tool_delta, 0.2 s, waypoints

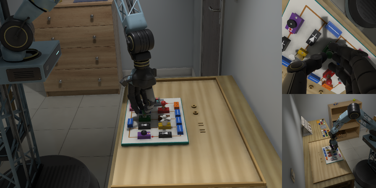R -21 624 1171, 0 100 0, -57 0 82, 11, tips 0 -17 176, 30 7 177, 0 18 178, -30 9 177. Base. Camera 708, -2 43 90, 100 6 0

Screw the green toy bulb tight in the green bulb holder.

R500500499500500480501t500499499i500500500m500501501r500500500 B500500500
